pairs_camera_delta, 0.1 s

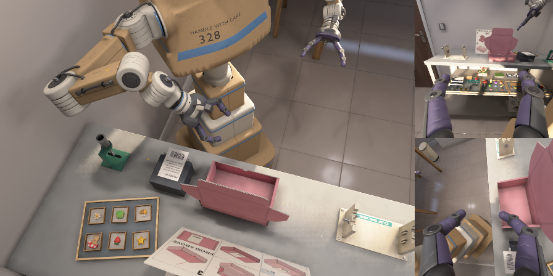R 41 -35 909, 70 36 62, -35 93 -15, 63, tips 0 -43 146, 0 37 146. L 432 -297 1161, -31 88 -37, -95 -27 15, 126, tips 0 75 146, 0 -74 147. Base. Camera 1060, -9 -48 -87

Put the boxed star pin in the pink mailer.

R: position x=-44 y=+38 z=+12 rotation rx=+1.5 ry=-1.0 rz=+5.9 grip=+1 thumb thumb_x=+0 thumb_y=+2 thumb_z=+0 index index_x=+0 index_y=+3 index_z=+0 | L: position x=+0 y=+0 z=+0 rotation rx=+0.0 ry=+0.0 rz=+0.0 | base forward=+0 left=+0 turn_left=+0.0
